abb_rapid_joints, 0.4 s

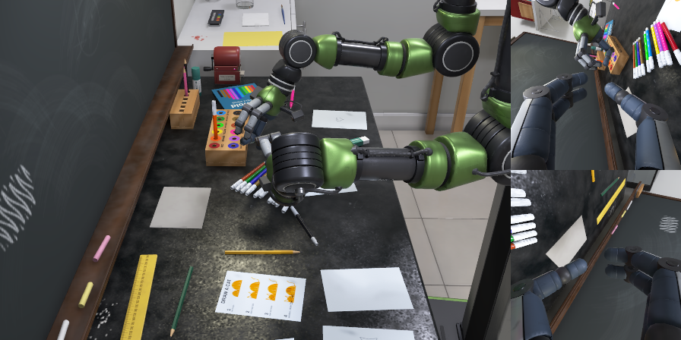R joints -14 -6 106 10 -73 -58, 517 -3 133, 45 78 -44, -6 52 85, 20, tips 0 -19 129, 12 18 131, -12 18 131. L joints 21 -10 110 41 -102 -78, 441 137 185, 36 -92 -17, -18 11 -98, 22, tips 0 20 145, 12 -19 146, -12 -19 147. Torso joints 657. Base. Camera 326 1044 734, 13 -83 -54, -99 -14 -2
T_ROB_R: MoveAbsJ [-13.8,-6.4,105.9,9.6,-73.2,-58.4], vmax, fine, tool0;
T_ROB_R: g_MoveTo 19.9;
T_ROB_R: Set_thumb [0.0,-19.0,129.2];
T_ROB_R: Set_index [11.5,18.0,130.6];
T_ROB_R: Set_middle [-11.5,18.0,130.8];
T_ROB_L: MoveAbsJ [21.2,-10.5,110.0,41.1,-101.8,-78.0], vmax, fine, tool0;
T_ROB_L: g_MoveTo 22.1;
T_ROB_L: Set_thumb [0.0,20.5,145.2];
T_ROB_L: Set_index [11.5,-18.8,146.2];
T_ROB_L: Set_middle [-11.5,-18.7,146.6];
Set_torso [657.4];
Set_base [0.0,0.0,0.0];

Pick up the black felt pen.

T_ROB_R: MoveAbsJ [-16.8,-5.6,105.2,3.1,-68.3,-83.9], vmax, fine, tool0;
T_ROB_R: g_MoveTo 19.8;
T_ROB_R: Set_thumb [0.0,-19.1,129.1];
T_ROB_R: Set_index [11.5,18.1,130.5];
T_ROB_R: Set_middle [-11.5,17.4,130.7];
T_ROB_L: MoveAbsJ [21.1,-10.5,110.0,41.1,-101.7,-78.0], vmax, fine, tool0;
T_ROB_L: g_MoveTo 22.2;
T_ROB_L: Set_thumb [0.0,20.2,145.4];
T_ROB_L: Set_index [11.5,-18.6,145.9];
T_ROB_L: Set_middle [-11.5,-17.9,146.5];
Set_base [0.1,0.0,0.0];
